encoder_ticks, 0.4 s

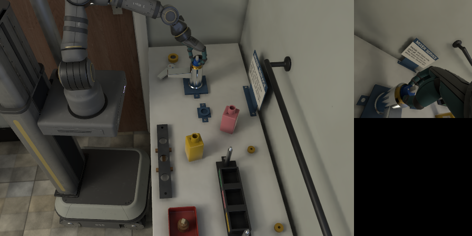R joints -98 45 -79 110 22 34 40, 470 190 149, 3 -3 -100, 93 -37 4, 21, tips 12 22 104, 18 56 105, 2 54 105. Torso joints 487. Base. Camera 428 -743 1007, -2 60 -80, 100 4 0
928,2560,1148,3305,2298,2440,2500,21,12,22,104,18,56,105,2,54,105,487,0,0,2048

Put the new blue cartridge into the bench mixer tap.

870,2501,1079,3285,2255,2484,2459,47,12,7,104,18,72,105,3,71,105,487,0,0,2048
